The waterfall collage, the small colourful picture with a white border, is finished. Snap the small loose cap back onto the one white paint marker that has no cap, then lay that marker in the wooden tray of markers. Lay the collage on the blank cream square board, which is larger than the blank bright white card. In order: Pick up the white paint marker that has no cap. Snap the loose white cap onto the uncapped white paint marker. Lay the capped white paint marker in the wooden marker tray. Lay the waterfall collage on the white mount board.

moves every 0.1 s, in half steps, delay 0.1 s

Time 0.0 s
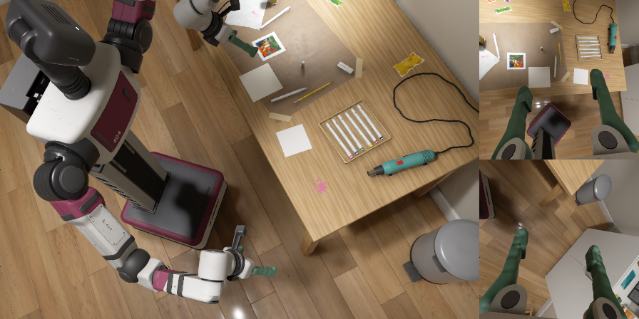C570 R486794279541590511580470448100e408767274 L481756432558581510557470423100e432683476

hold
L503500500
L516496504501502499500e503520508
L535492510504504496500e509542523
L552492515506506494500e511564528
L558498521507506496500e517578528
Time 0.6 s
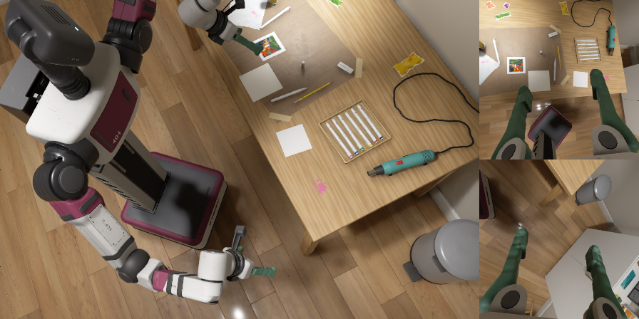C570 R486794279541590511580470448100e408767274 L486755433559580510554470421100e433687478

L554504522507506499500e520580520
L543506520507504501500e516572515
L526506511506502503500
L513504504
hold
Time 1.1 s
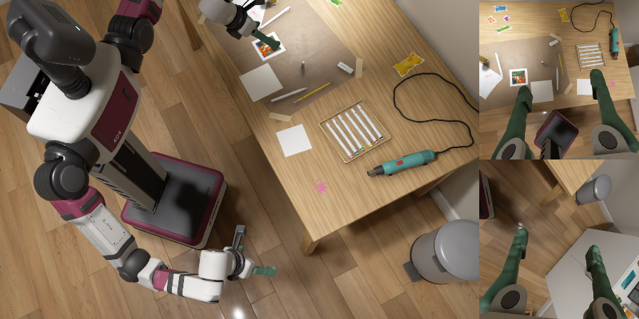C570 R487794279541590511580470448100e408767274 L498756438559580512551475418100e438706484

hold
hold
hold
R516492524514508500460 L506514497501506507460
R530482546527514498460 L511528494502512516460
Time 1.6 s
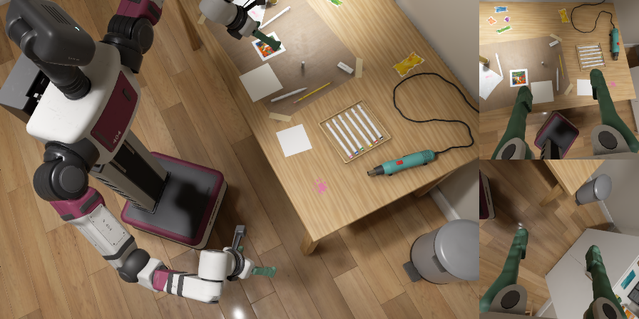C570 R488793281542590514578472445100e410767275 L498757437558581512550476417100e440711484

R536478558531516500460 L514536494502512518460
R537478559530516501500 L514538497502512518500
R533476558531516503500 L513536496502512518460
R530474558531516503460 L510532493502512516460
R529472556533516504460 L508532491502512516460
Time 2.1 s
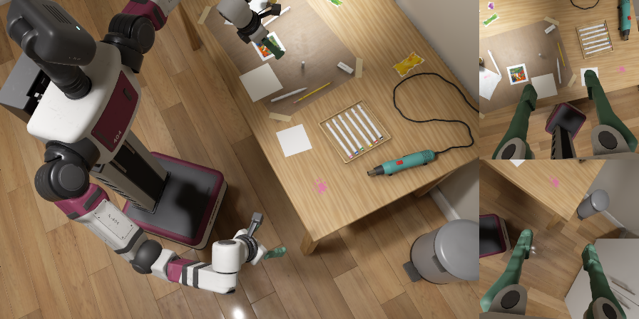C570 R496788296544584531570490429082e417765280 L501766436545589507544485412079e444727482

R527472558533514504462 L510534493503512517460
R526472556531514505500 L511534494503512517466
R524474552527512507500 L513530496502510516500
R517480539520508506500 L507522496500508511500
R510486527514506503500 L503514497501504507500
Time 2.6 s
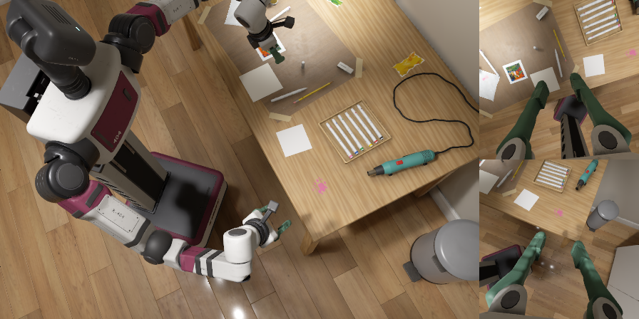C570 R504780311544575549559516421040e425762286 L505776435530595504535493407032e450742474

R503492511 L500506497500502503500
R499498501503500500500
R499500499
hold
hold
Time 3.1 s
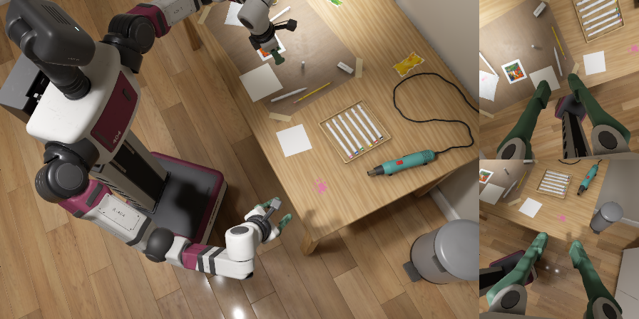C570 R505779313544574551558519421040e425762287 L505776434529596504534493406032e451743473

R500504500 L500506500
R500514500e500514500 L500514500e500514500
R500526500e500528500 L500524500e500526500
R500534500e500538500 L500532500e501536501
R500540500e500542500 L500542500e500542500
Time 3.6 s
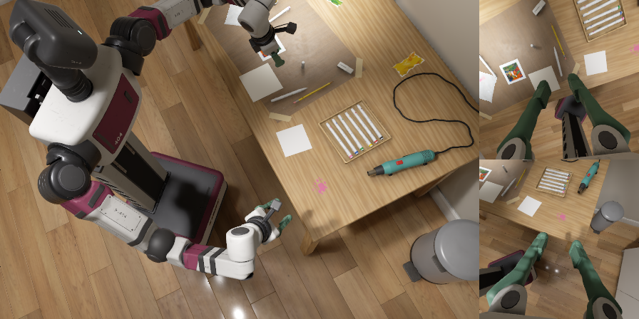C570 R505785313544574551558519421040e425768287 L505782434529596504535493406032e451749473

R500550500e499546501 L500550500e499548499
R500554500e497548503 L500554500e497550497
R500548500e499544501 L500548500e499546499
R500540500e500542500 L500540500e500542500
R500540500e500542500 L500540500e500540500
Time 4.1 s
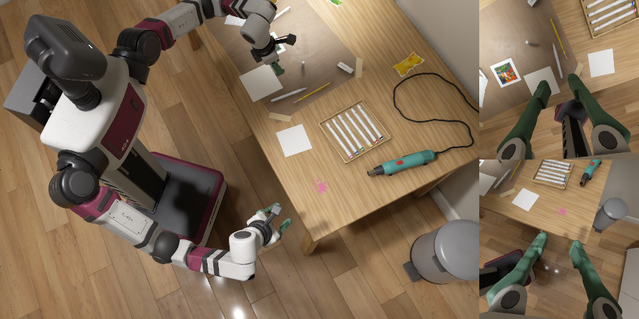C570 R505798313544574551558519421040e425780287 L505795434529596504535493406032e450761473

R500542500e500542500 L500540500e500542500
R500542500e499544501 L500542500e500542500
R500542500e500544500 L500542500e500544500
R500542500e500544500 L500542500e500544500
R499542499e500544500 L499542499e500544500
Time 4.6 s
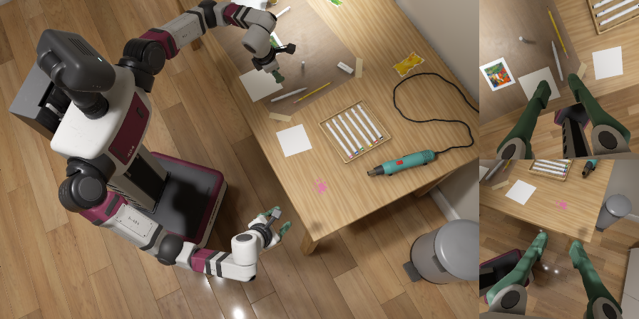C570 R505810313544574551558519421040e425792287 L505807434529596504535493406032e450773473

R499542499e500544500 L499542499e500542500
R500546500e499544501 L499544501e500544500
R500544500e499544501 L499544501e500544500
R499542501e500544500 L500542500e500544500
R500542500e500544500 L500542500e501544499
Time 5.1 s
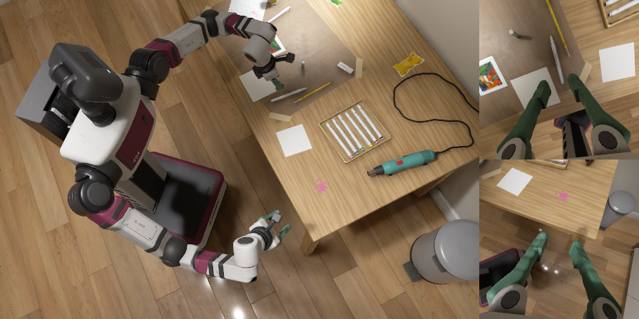C570 R505822313544574551558519421040e425804287 L505819434529596504535493406032e450785473

R500544500e500544500 L500544500e501544499
R500544500e500544500 L500544500e500544500
R500540500e500542500 L500540500e501542499
R500532500e501538499 L500532500e503536500
R500522500e501530499 L500522500e503528500
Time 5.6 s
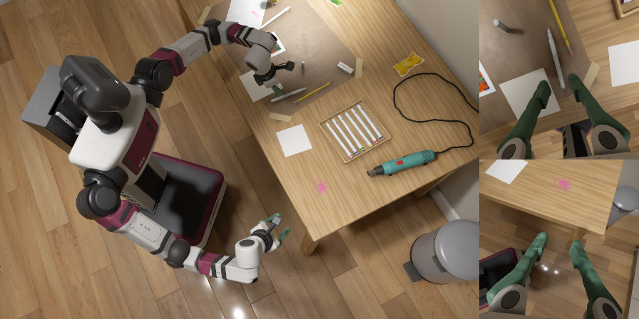C570 R505833313544574551558519421040e425816287 L505830434529596504535493406032e451797473

R499512499 L500514500
hold
L497500500
R499502501
hold
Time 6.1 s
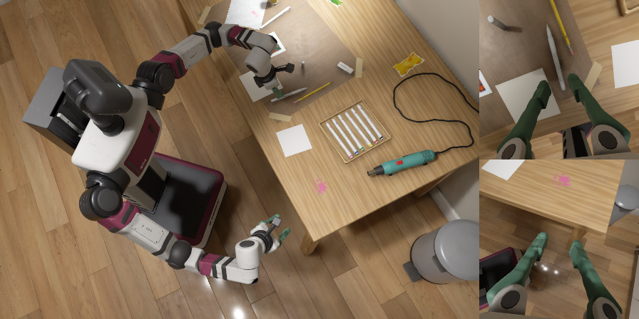C570 R505835313544574551558519421040e425818287 L505832434529596504534493406032e451798474

L500502500
L503510500500500500494
L510528501
L517540503
L517544503
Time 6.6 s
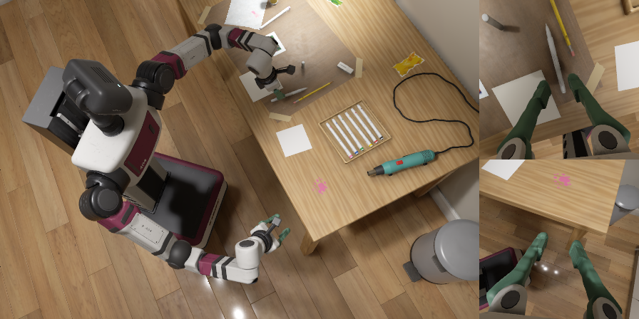C570 R505835313544574551558519421040e425818287 L507837435529596504535493406029e450802472

L514540503
L508534500
L503526500
L501518501
L500510500
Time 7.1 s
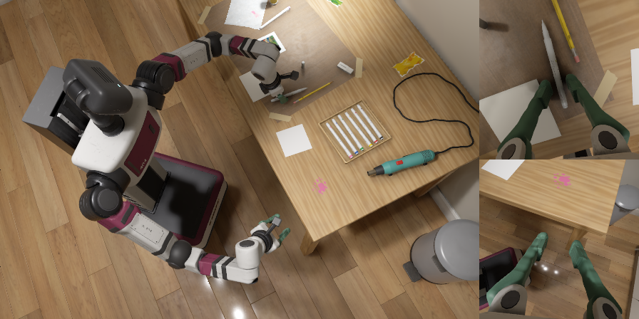C570 R504835313544574551558519421040e425818287 L509845435529596504534494406026e449808470

hold
hold
L500506500500500500474
hold
hold
hold
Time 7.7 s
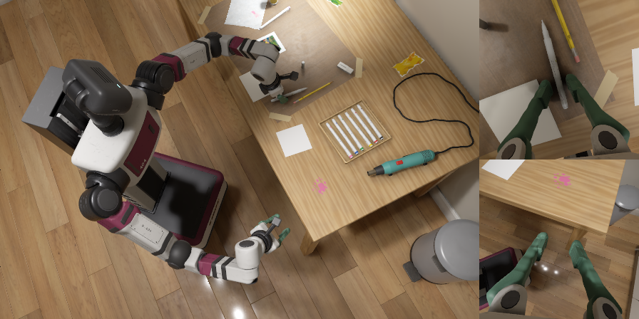C570 R504835313544574551558519421040e425818287 L509845435530595505534494406025e449808470

hold
hold
hold
hold
hold
